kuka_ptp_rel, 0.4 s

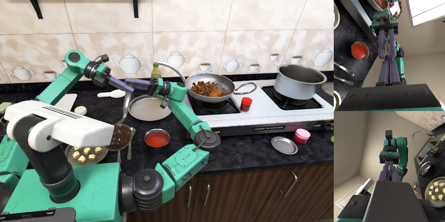R joints 92 62 -92 82 19 78 154, 471 -139 320, -12 94 31, 34 33 -88, 13. L joints 100 8 -68 49 -41 82 17, 434 -150 302, -28 -86 -43, -36 -32 87, 1. Torso joints 592. Camera -240 -209 710, 79 -10 -61, -11 -99 2

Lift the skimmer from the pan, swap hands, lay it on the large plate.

R: PTP_REL {A1 -1.15, A2 0.09, A3 -0.43, A4 -5.98, A5 -0.30, A6 6.21, A7 0.56}
R: GRIP(40.1)
L: PTP_REL {A1 0.31, A2 -1.09, A3 -0.27, A4 -2.17, A5 0.17, A6 0.64, A7 -0.88}
L: GRIP(0.0)
